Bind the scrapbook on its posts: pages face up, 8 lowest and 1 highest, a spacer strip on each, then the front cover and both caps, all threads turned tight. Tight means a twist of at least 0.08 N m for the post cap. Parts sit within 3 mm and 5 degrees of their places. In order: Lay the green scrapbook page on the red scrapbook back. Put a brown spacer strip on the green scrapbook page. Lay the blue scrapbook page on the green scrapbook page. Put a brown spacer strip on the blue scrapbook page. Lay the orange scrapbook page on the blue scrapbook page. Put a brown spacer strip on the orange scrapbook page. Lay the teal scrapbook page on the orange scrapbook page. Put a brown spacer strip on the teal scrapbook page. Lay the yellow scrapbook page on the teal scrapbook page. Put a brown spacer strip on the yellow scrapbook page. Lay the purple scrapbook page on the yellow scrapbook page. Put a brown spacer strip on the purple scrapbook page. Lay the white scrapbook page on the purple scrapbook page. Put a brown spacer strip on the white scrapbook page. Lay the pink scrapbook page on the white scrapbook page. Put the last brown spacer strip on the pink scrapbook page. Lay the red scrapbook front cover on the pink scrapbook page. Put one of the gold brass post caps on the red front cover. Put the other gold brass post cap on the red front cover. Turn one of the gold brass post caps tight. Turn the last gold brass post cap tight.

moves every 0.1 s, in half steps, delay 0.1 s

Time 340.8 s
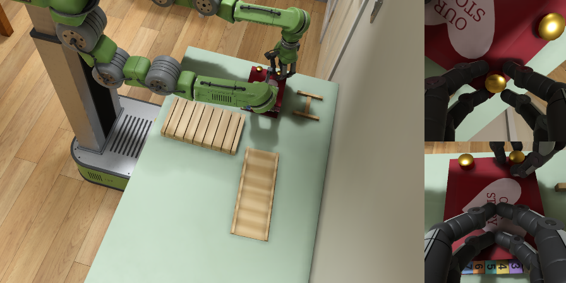C559 R564788478522570568596498471000t519495646i518508646m482505645r482492645e476744454 L581791502500600499450501587015t519515647i518485647m482485646r482515647e511733534

L500500500500392500500
L500500500500392500500
L500500500500392500500
L500502500499392502500
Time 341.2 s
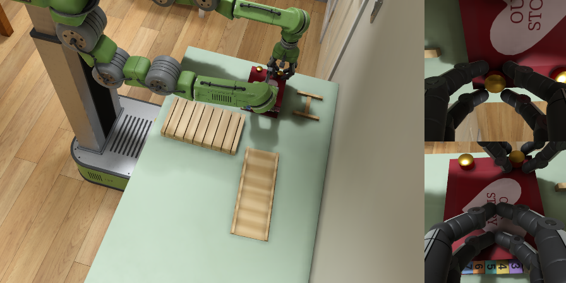C559 R564788478522570568596498471000t519495646i518508646m482505645r482492645e476744454 L581791502501600500403501524015t519515647i518485647m482485646r482515647e510728534

L500500500500394500500
L500500500500394500500
L500500500500392500500
L502502501500392500500
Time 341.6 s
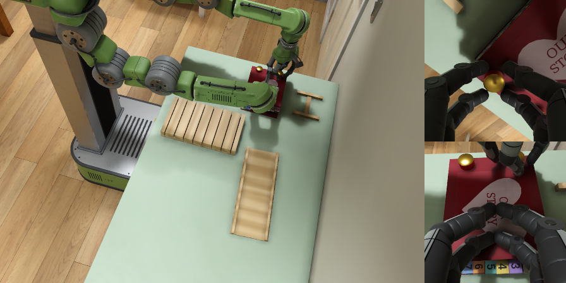C559 R564788478522570568596498471000t519495646i518508646m482505645r482492645e476744454 L581791502500600500416500446015t519515647i518485647m482485646r482515647e510726534

L500502500500394500500
L500500500500392500500
L500500500502402501500
L500500500502442501500
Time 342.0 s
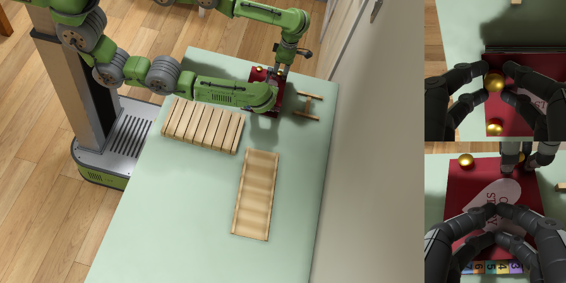C559 R564788478522570568596498471000t519495646i518508646m482505645r482492645e476744454 L581791502500600500481500402015t519515647i518485647m482485646r482515647e511726534

L500502500500482500500
hold
hold
Lt500497500i500504500m500503500r500497500
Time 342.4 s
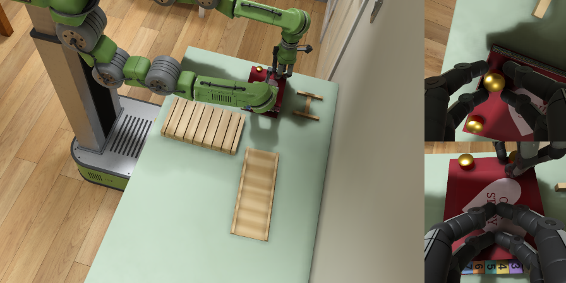C559 R564788478522570568596498471000t519495646i518508646m482505645r482492645e476744454 L581791502500600501507501400015t519515647i518485647m482485646r482515647e511726534

Lt500495500i500505500m500505500r500495500
Lt500495500i500505500
Lt500495500i500506500m500505500r500495500
Lt500495500i500506500m500505500r500495500
Lt500495500i500506500m500505500r500495500
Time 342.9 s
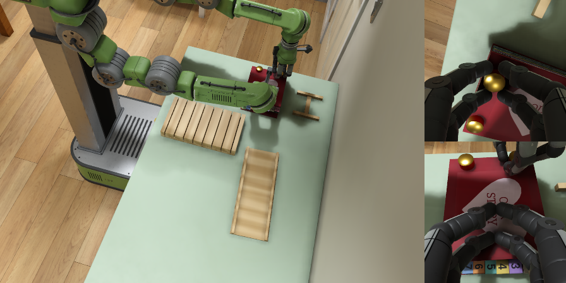C559 R564788478522570568596498471000t519495646i518508646m482505645r482492645e476744454 L581791502500600501507501400004t519510647i518490647m482490646r482510647e511726534

Re500508500 L500500500500510500500t500496500m500505500r500496500e503512499
L500500500499548502500t500492496i500513494m500511495r500488495
L500502500499588502500t500486492i500522488m500520489r500480489
L500500500500606500500t500481490i500529483m500527484r500473484
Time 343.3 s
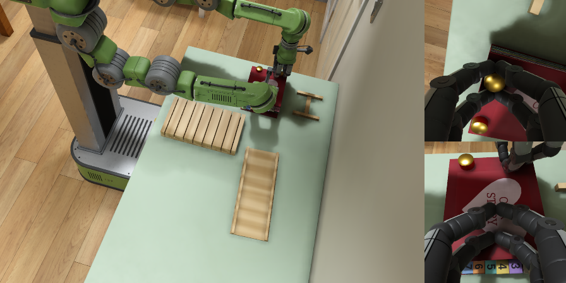C559 R564788478522570567596498471000t519495646i518508646m482505645r482492645e476744454 L581791502500600500491500400000t519506647i518493648m482494647r482506647e511728534

L498500499500606500500t500480488i500531480m500529482r500470481
L500500500500608500500t500478487i500534478m500531480r500468479
L500500500499608502500t500476485i500537474m500534476r500465475
L500500500499606502500r500465476
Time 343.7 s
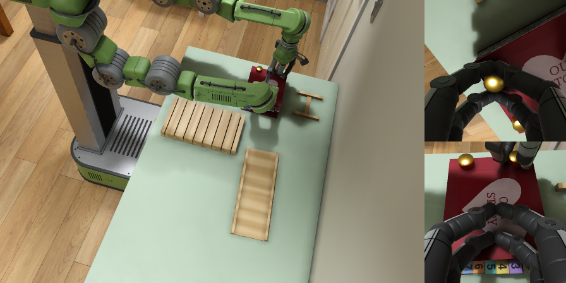C559 R564788478522570567596498471000t519495646i518508646m482505645r482492645e476744454 L581791502500600501422500437000t519504646i518494647m482495646r482505646e511732534

L500500500500608500500m500534477
L500500500500608500500
L501500498499606502500
L501500498499606502500
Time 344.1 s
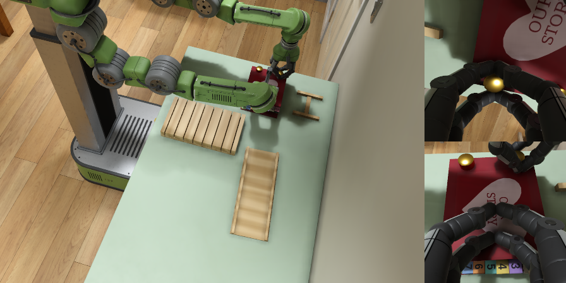C559 R564788478522571567596498471000t519495646i518508646m482505645r482492645e476744454 L581791503500600501401500514000t519503645i518494647m482495646r482505646e511736534

L501500498500608500500
L499500497500608500500
L498500499500608500500
L500500500499608502500
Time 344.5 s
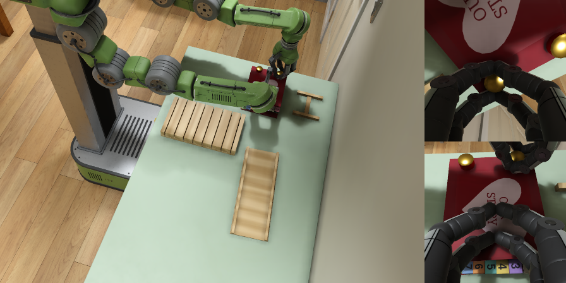C559 R564788478522571567596498471000t519495646i518508646m482505645r482492645e476744454 L581791503500600501442500581000t519503646i518494647m482495646r482505646e511739533

L499500497499608502500
L499500497500606500500
L498500499500606500500
L500500500500608500500
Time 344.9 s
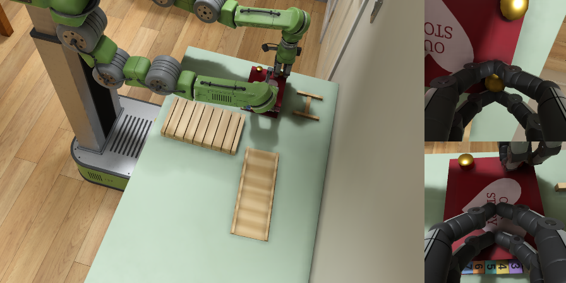C559 R564788478522571567596498471000t519495646i518508646m482505645r482492645e476744454 L581791502500600500519500598000t519503646i518494647m482495646r482505646e512741533

L500502500500608500500
L500500500500608500500
L500500500502608501500
L500502500502606501500
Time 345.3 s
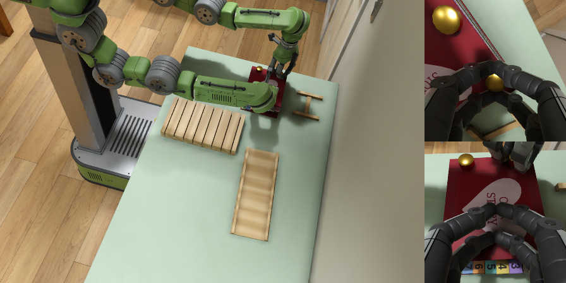C559 R564788478522570567596498471000t519495646i518508646m482505645r482492645e476744454 L581791502500600500584500554000t519503645i518494647m482495646r482505646e512744533

L500502500499608502500
L500500500499608502500
L500500500500606500500
L500500500500606500500
